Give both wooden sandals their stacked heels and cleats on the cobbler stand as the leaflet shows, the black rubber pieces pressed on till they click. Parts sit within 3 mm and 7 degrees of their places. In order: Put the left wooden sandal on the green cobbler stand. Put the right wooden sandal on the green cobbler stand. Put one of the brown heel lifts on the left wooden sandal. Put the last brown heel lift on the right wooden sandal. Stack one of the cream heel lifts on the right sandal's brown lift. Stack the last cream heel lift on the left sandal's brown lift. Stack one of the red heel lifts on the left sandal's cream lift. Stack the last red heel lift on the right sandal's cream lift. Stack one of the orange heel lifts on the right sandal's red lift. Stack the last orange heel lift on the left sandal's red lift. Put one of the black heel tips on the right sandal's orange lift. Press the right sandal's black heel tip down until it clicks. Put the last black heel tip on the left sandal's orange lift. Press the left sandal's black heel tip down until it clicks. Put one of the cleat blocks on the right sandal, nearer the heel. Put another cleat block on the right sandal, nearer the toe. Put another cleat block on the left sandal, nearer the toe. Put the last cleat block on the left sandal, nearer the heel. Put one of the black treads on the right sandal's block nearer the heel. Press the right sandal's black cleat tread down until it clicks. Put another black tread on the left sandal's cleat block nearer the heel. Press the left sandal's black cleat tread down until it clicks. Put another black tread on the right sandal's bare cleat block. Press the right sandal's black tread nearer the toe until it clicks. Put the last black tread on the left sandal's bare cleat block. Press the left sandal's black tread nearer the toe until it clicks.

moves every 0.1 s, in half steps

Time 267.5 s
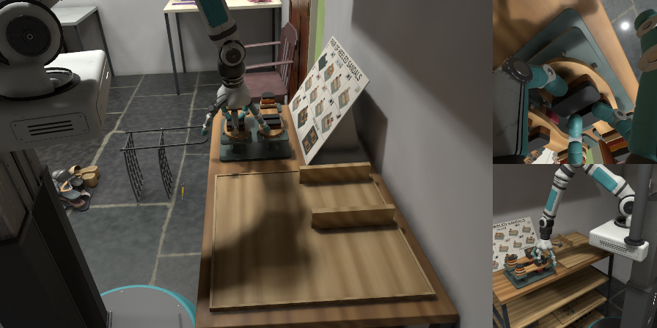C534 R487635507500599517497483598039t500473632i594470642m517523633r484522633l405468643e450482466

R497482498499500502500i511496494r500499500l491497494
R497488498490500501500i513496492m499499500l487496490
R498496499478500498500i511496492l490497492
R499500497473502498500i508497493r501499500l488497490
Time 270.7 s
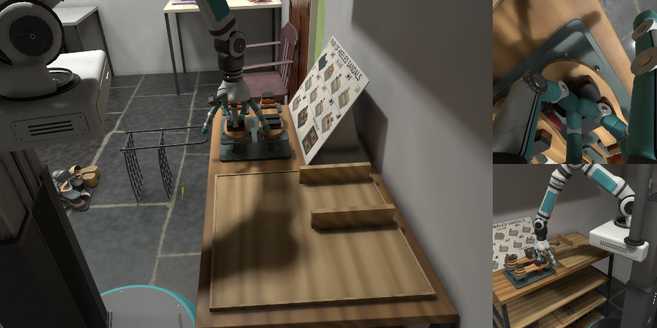C534 R487634506500600500498500600000t500493629i594470644m507504628r494506629l406470644e448484471

R498458496t500494504i519494486m501506504r499504503l481494485
R496448495t500491504m503508504r497507503
R495438492t500488503m504510503r495509502
R494430487t500488501m506510501r494509501
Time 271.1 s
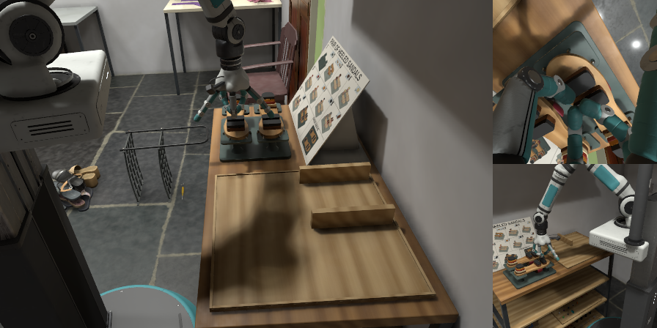C534 R486624506500600500498500600013t500485632i611464631m509511632r492512632l390464631e444477466

R492422482t500489500i502499498m507510500r493509500l498499498
R489422475t500489500m507510500r493510500
R485424470t500490502m507510502r493510502
R484432465t500493501r495507502
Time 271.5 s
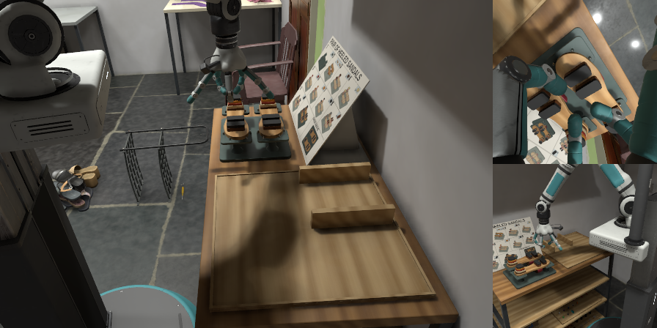C534 R484608501500600500498500600041t500471633i613464630m517523633r484523632l388463629e436466458

R481442461
R481458461
R483474462
R487490471
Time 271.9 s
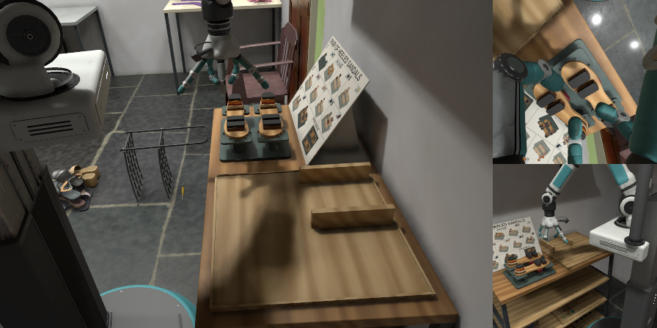C534 R480599493500600500498500600049t500467634i613464629m520527634r481527634l388463629e428460450

R492500482
R494504490
hold
hold
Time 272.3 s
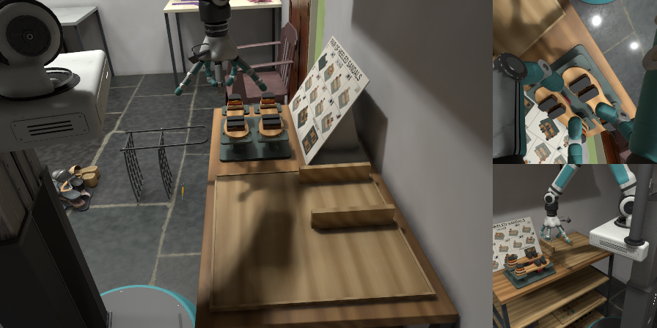C534 R479599491500600500498500600050t500467634i613464629m520527634r481527634l388463629e428459449

hold
hold
R499498497
hold
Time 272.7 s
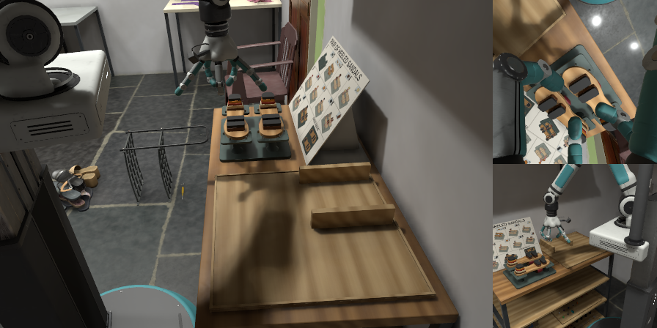C534 R479599491500600500498500600050t500467634i613464629m520527634r481527634l388463629e428459449

hold
hold
hold
hold
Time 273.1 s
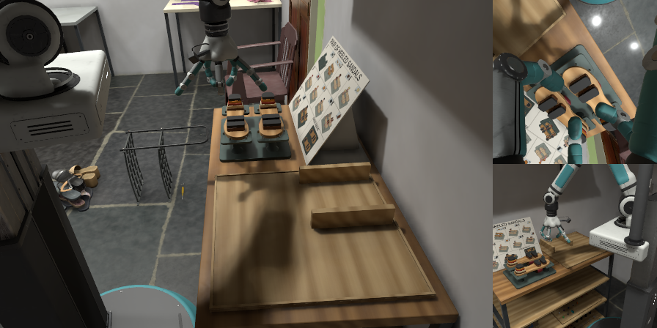C534 R479599491500600500498500600050t500467634i613464629m520527634r481527634l388463629e428459449

done
